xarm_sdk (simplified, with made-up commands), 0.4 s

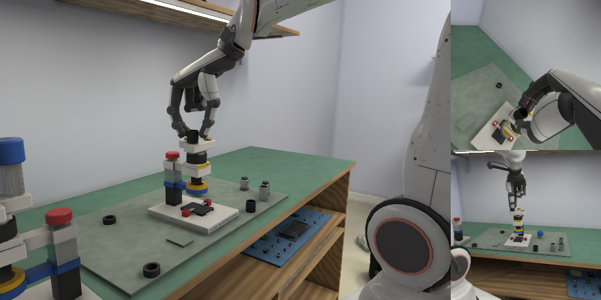R 545 91 247, 3 0 -100, 85 53 2, 30, tips 22 41 176, 34 92 178, 9 92 178, -14 57 94, -30 55 85. Base. Camera -117 462 359, 80 -56 -21, -57 -82 1
arm.set_servo_cartesian([545.5, 90.6, 247.3, 178.6, 0.6, 122.0])
arm.set_gripper_position(184)
arm.move_thumb(21.6, 41.4, 176.1)
arm.move_index(34.1, 92.3, 178.3)
arm.move_middle(9.0, 92.2, 177.9)
arm.move_ring(-14.1, 57.1, 93.7)
arm.move_little(-30.5, 55.4, 84.7)
base.move(0.0, 0.0, 0.0)

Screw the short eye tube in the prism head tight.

arm.set_servo_cartesian([547.0, 90.9, 247.9, 178.7, 1.1, 152.2])
arm.set_gripper_position(186)
arm.move_thumb(21.7, 41.8, 176.2)
arm.move_index(34.0, 91.5, 178.3)
arm.move_middle(9.0, 92.2, 177.8)
arm.move_ring(-14.1, 57.1, 93.3)
arm.move_little(-30.2, 55.4, 84.9)
base.move(-0.1, 0.0, 0.0)
